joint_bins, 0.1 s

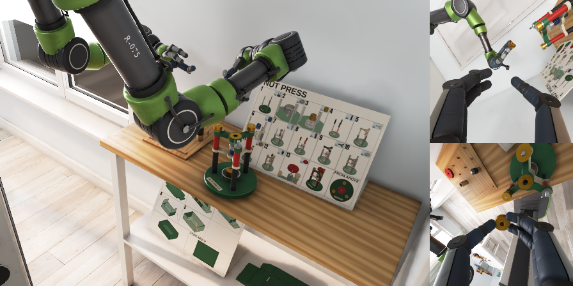R joints -9 20 87 65 -97 122, 526 13 303, -26 39 -89, -7 -92 -38, 16, tips 0 -17 145, 12 16 147, -12 17 147. L joints 33 9 79 69 -90 -137, 517 235 320, 8 -98 15, 68 -6 -73, 32, tips 0 25 146, 12 -24 147, -12 -24 147. Torso joints 828. Base. Camera -32 -770 770, 47 69 -55, 85 -52 7

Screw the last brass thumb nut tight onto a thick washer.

127 127 131 119 121 121 3 128 128 128 128 128 128 128 128 128 128 128 128 128 128 128 65 128 128 128 128 128 128 128 128 128 128 128 128 128
